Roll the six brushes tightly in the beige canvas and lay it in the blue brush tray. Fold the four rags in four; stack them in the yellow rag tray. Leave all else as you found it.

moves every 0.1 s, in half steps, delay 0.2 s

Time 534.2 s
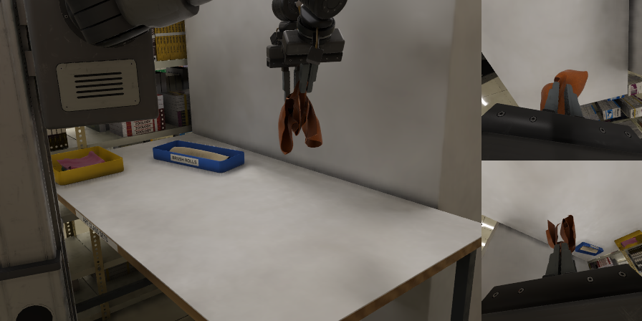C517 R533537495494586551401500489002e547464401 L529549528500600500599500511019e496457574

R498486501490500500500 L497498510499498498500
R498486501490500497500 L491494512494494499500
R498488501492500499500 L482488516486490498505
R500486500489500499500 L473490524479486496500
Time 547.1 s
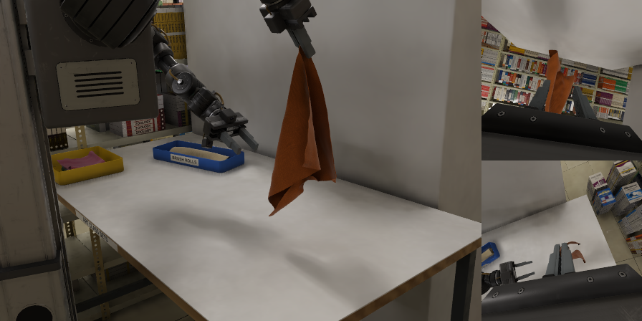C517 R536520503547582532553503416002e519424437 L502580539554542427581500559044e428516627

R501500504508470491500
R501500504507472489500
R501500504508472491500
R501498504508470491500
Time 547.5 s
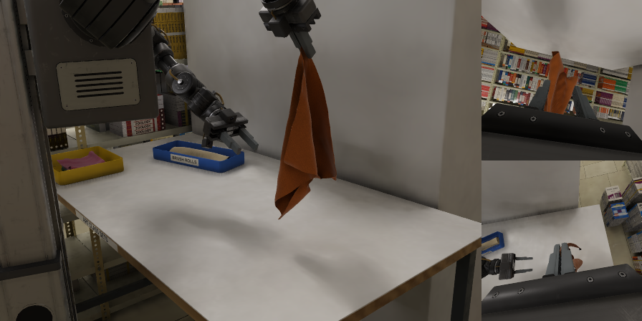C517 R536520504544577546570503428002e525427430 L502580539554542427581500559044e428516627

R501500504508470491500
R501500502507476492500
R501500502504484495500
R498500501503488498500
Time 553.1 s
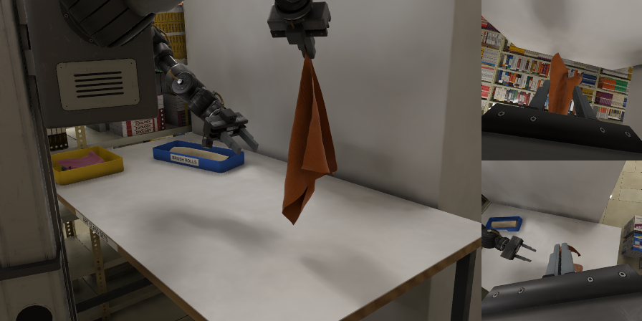C517 R537520505529568567592500460002e538443408 L502580539554542427581500559044e428516627

hold
hold
hold
hold
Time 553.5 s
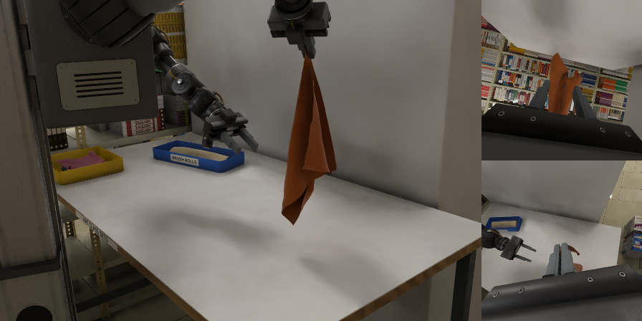C517 R537520505529568567592500460002e538443408 L502580539554542427581500559044e428516627

hold
hold
hold
hold
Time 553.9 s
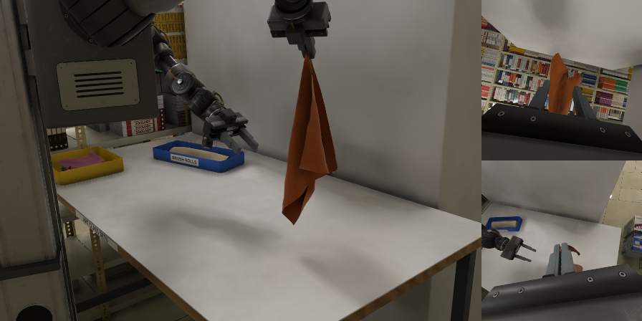C517 R537520505529568567592500460002e538443408 L502580539554542427581500559044e428516627

hold
hold
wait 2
Re505510496
Re511522494
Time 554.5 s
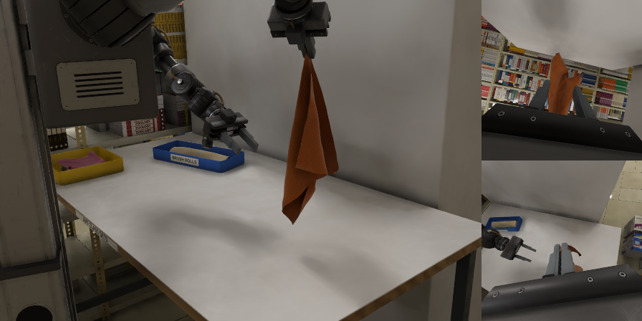C517 R537520505529568567592500460002e538443408 L502580539554542427581500559044e428516627

Re518532494
Re516528498
R500500500500504500500
R500500500500508500500
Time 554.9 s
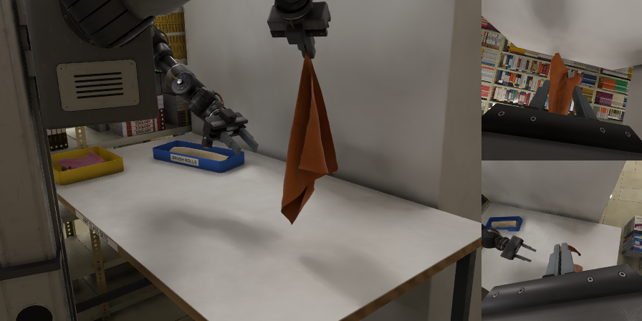C517 R536520505529568567592500460002e540446407 L502580539554542427581500559044e428516627

R500498500500510500500
R499498498500512500500
R500498497500514500500
R500500497500512500500
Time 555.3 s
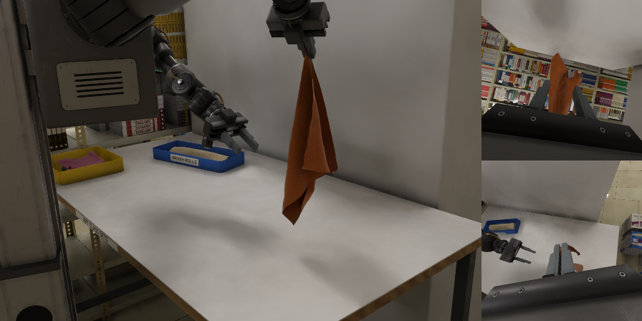C517 R537520505533568566589500455002e541447409 L502580539554542427581500559044e428516627

R502500499500510500500
R502500499500510500500
R500500500500512500500
R499500498500518500500
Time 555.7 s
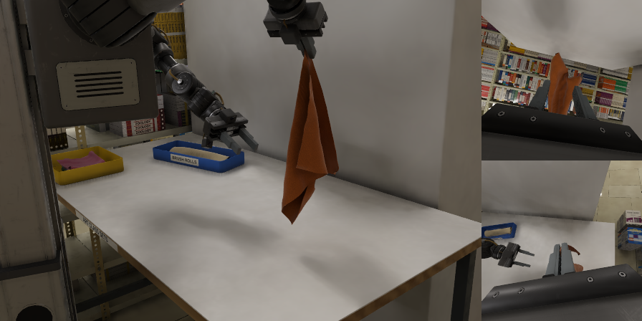C517 R537520505538568563586500448002e539443414 L502580539554542427581500559044e428516627

R500500497499524498500
R503498498499528498500
R502500499500530500500
R502500496500532500500 L500500500
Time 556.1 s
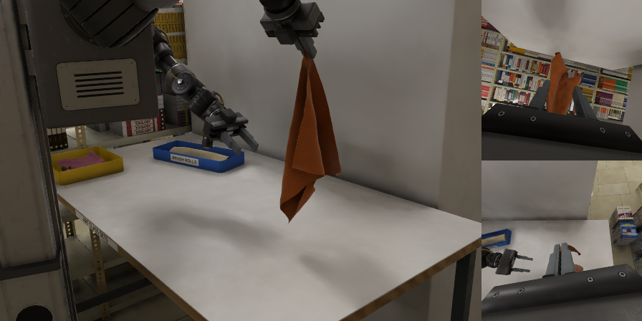C517 R537520504546568557578500438002e535438421 L503580539554542427581500559044e428516627

R502500496500532500500
R502498496500532500500
R502500496500532500500
R502500496500530500500e442474563
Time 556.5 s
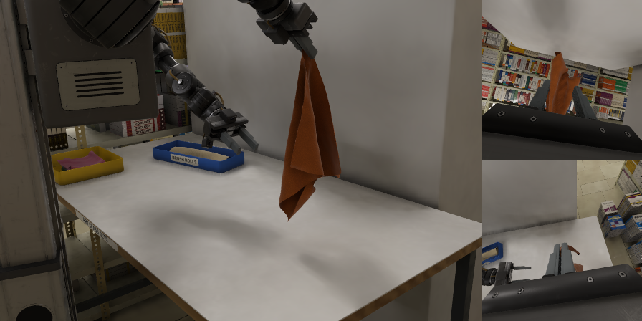C517 R538520504557568547563501423002e526431435 L503580539554542427581500559044e428516627

R503500498500530500500
R503498498500530500500e443480554
R502500496500532500500
R500500497498532501500
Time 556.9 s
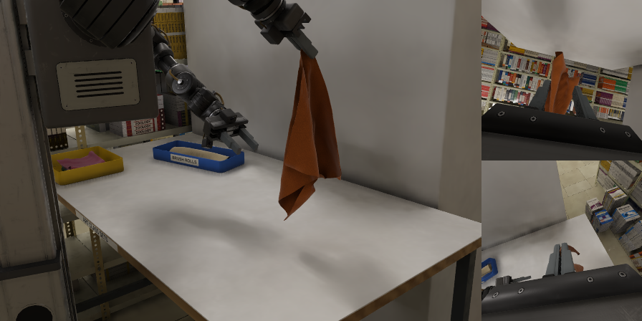C517 R538520503565568534546501411002e516426447 L502580539554542427581500559044e428516627

R500500497498530501500
R502500496500530500500
R502500496500530500500
R502500496500528500500e489516529
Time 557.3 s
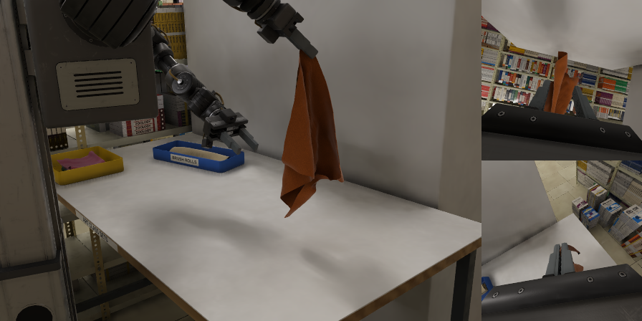C517 R538520503571568518524500403002e507425458 L502580539554542427581500559044e428516627

R500498497500522500500e505518519
R500500497500516500500
R503500498500512500500e512516509
R503502498500510500500
